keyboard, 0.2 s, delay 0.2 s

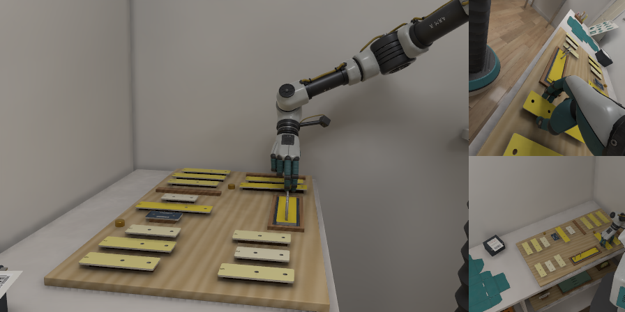R 159 304 1136, -1 100 -2, -15 -2 -99, 36, tips 15 21 124, 24 72 125, 6 72 125, -10 40 60, -21 39 54. Base. Camera 341, 0 20 98, 100 -2 0

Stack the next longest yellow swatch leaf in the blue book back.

> a26 r24 s31 e7 x15
